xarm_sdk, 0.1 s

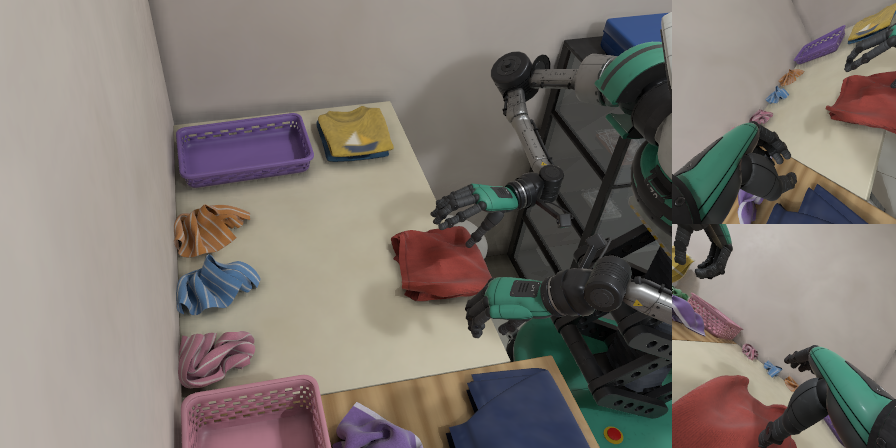R 501 -72 851, 73 12 -67, 65 14 74, 96, tips 15 -12 123, 21 105 124, 4 106 125, -13 107 122, -28 104 102. L 542 207 924, 11 -8 -99, -81 57 -14, 20, tips 15 -30 125, 21 -64 125, 4 -65 125, -13 -65 122, -28 -67 109. Base. Camera 917 792 1772, -14 -71 -69, -98 19 0
right.set_servo_cartesian([500.6, -72.4, 850.5, 131.9, 1.2, 100.4])
right.set_gripper_position(850)
right.move_thumb(15.1, -12.1, 123.0)
right.move_index(20.9, 105.2, 124.4)
right.move_middle(4.0, 106.1, 125.3)
right.move_ring(-12.9, 107.1, 121.6)
right.move_little(-28.0, 104.3, 102.2)
left.set_servo_cartesian([541.5, 206.8, 923.8, -171.8, -0.2, -125.0])
left.set_gripper_position(176)
left.move_thumb(15.1, -29.6, 124.6)
left.move_index(20.6, -64.2, 125.0)
left.move_middle(4.1, -64.8, 125.1)
left.move_ring(-12.7, -65.0, 121.7)
left.move_little(-27.8, -67.1, 109.5)
base.move(0.0, 0.0, 0.0)

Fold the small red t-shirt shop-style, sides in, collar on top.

right.set_servo_cartesian([490.3, -72.3, 850.1, 127.6, 1.0, 95.0])
right.move_thumb(15.5, -11.4, 122.9)
right.move_index(20.9, 105.7, 124.2)
right.move_middle(4.1, 105.7, 125.2)
right.move_ring(-12.9, 106.6, 121.7)
right.move_little(-28.2, 104.2, 102.3)
left.set_servo_cartesian([541.6, 206.8, 923.7, -171.8, -0.2, -125.0])
left.move_thumb(14.6, -29.4, 123.9)
left.move_index(20.7, -64.1, 125.0)
left.move_middle(4.1, -64.7, 125.1)
left.move_ring(-12.7, -64.9, 121.7)
left.move_little(-27.7, -67.8, 109.4)
base.move(-0.1, 0.0, 0.0)
